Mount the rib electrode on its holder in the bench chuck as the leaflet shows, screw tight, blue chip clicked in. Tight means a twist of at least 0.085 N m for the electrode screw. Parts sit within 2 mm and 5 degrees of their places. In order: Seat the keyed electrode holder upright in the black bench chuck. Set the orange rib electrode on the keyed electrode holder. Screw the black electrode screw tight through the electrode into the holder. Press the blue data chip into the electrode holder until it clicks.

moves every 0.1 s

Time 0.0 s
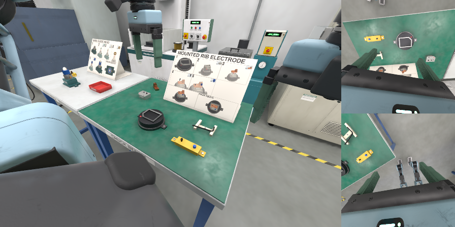C536 R547539287500600499562499422110e579501218 L480528359500600499438501579110e416488319 E553536

hold
E491501
E469505
E436511
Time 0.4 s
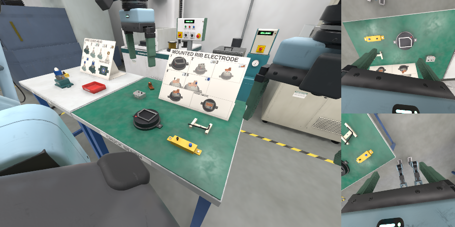C537 R543539290500600499567499426110e580501224 L471528357500600499433501574110e410488313 E549537

E403517
E376521
E360523
E358523
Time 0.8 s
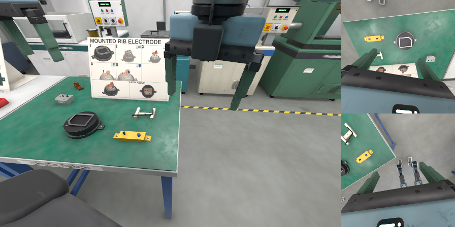C542 R507537304500600499595499469110e572499265 L411526327501600500405501531110e380486258 E519542

E369522
E393518
E426512
hold
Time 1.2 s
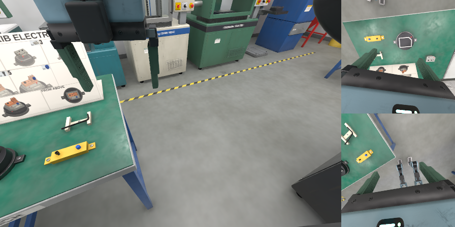C546 R475535301501600500599499513110e550498293 L378525280501600500401501487110e380484205 E493546

hold
hold
hold
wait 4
B500503501
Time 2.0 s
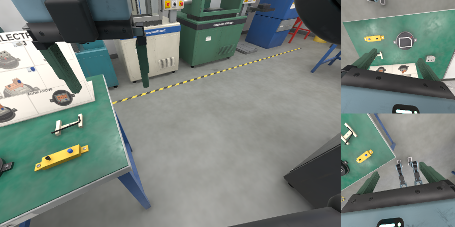C546 R472535300501600500599499517110e548498295 L377525276501600500401501484110e381484200 E492546

B501506501
B501509502
B501512503
B502515504
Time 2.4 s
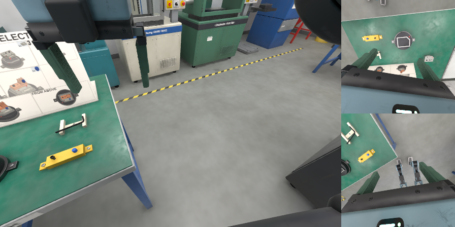C546 R472535300500600500599500517110e547498294 L377525276501600500401501484110e381484200 E492546

B502518504
B502521505
B503524506
B503526507
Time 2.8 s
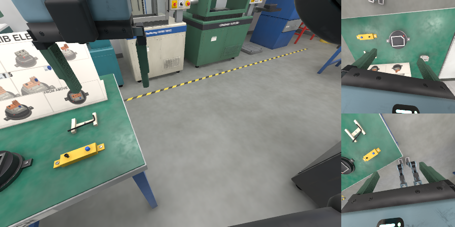C546 R472535300500600500599500517110e547498295 L377525276501600500401501484110e381484200 E491546

B503528507
B503530507
B503532508
B504534508
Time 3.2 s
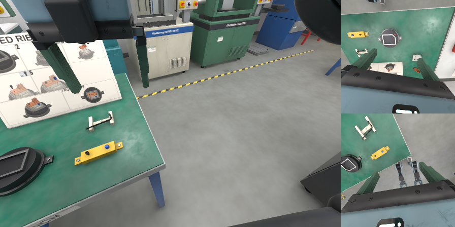C546 R472535300500600500599500517110e547498295 L377525276501600500401501484110e381484200 E491546

B504535508
B504537509
B504538510
B504539510
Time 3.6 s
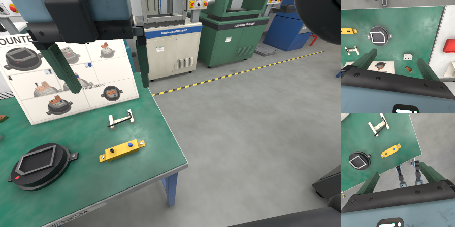C546 R472535300501600500599500517110e547498295 L377525276501600500401501484110e381484200 E491546

B504539509
B504540509
B504540510
B504540510
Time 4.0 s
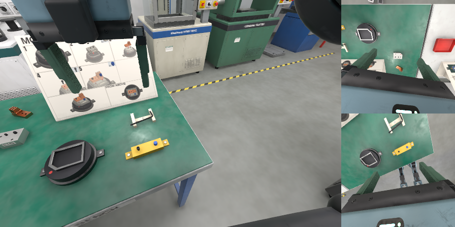C546 R472535300501600500599500517110e547498294 L377525276501600500401501484110e381484200 E491546

B504540510
B505539510
B504538509
B504537509
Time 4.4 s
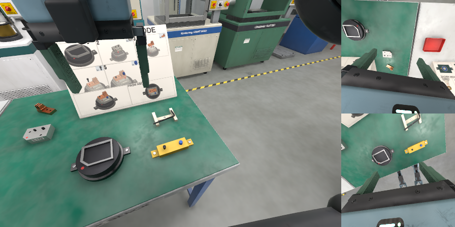C546 R473535300501600500599499517110e548498294 L377525276501600500401501484110e381484200 E492546

B504536509
B504535509
B503533508
B503531507
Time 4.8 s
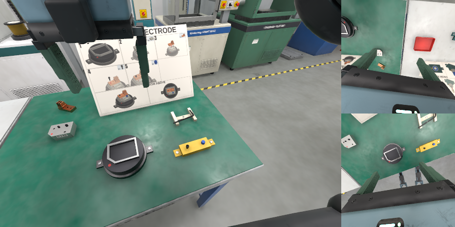C546 R473535300501600500599499517110e548498294 L377525276501600500401501484110e381484200 E492546

B503528507
B503527507
B503524506
B503522505
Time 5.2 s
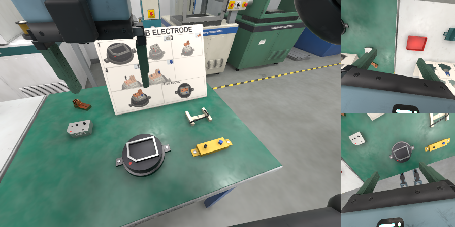C546 R473535300501600500599499517110e548498295 L377525276501600500401501484110e381484200 E492546

B502519504
B501516504
B501513503
B501510503
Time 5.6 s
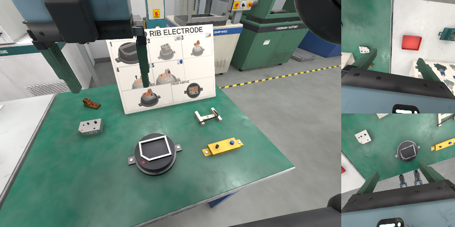C546 R473535300501600500599499517110e548498295 L377525276501600500401501484110e381484201 E492546

B501506502
B501503501
hold
hold
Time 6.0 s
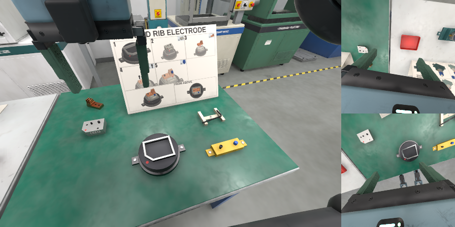C546 R472535300501600500599499517110e548498295 L377525276501600500401501484110e381484200 E492546

hold
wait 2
L499501499
L498501497501499499500
L496502495501498498500
